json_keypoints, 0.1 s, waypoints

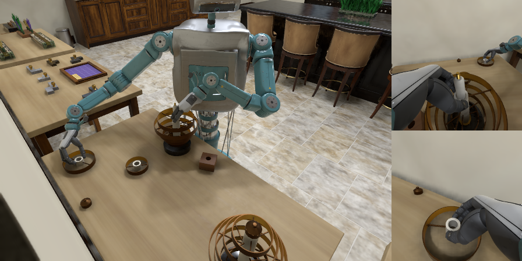R 542 -559 789, 28 50 -82, 87 -49 0, 32, tips 15 23 124, 22 70 125, 5 69 125. L 368 -123 953, -19 -50 -84, -94 33 1, 32, tips 16 -22 125, 22 -69 126, 4 -69 125. Base. Camera 1228 70 1542, -79 -10 -61, -12 99 1
{"right": {"points": [508.0, -618.5, 887.3, 519.4, -546.1, 788.9, 564.7, -571.8, 788.9], "thumb": [15.1, 22.6, 124.4], "index": [21.5, 69.8, 125.4], "middle": [4.5, 69.4, 125.5]}, "left": {"points": [390.1, -62.7, 1053.7, 343.0, -114.7, 952.9, 392.2, -131.9, 952.2], "thumb": [16.0, -22.0, 124.9], "index": [21.7, -68.8, 126.0], "middle": [4.0, -69.4, 125.4]}, "base": [0.0, 0.0, 0.000]}

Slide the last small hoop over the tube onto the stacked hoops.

{"right": {"points": [507.5, -617.5, 887.5, 526.1, -549.0, 789.1, 557.4, -566.9, 789.2], "thumb": [15.1, 21.6, 124.3], "index": [21.5, 70.8, 125.4], "middle": [4.5, 64.4, 125.5]}, "left": {"points": [396.6, -41.8, 1084.0, 345.1, -91.4, 982.5, 404.9, -112.9, 982.6], "thumb": [16.0, -14.0, 123.9], "index": [21.7, -77.8, 125.0], "middle": [4.0, -77.4, 124.4]}, "base": [0.1, 0.1, 0.000]}
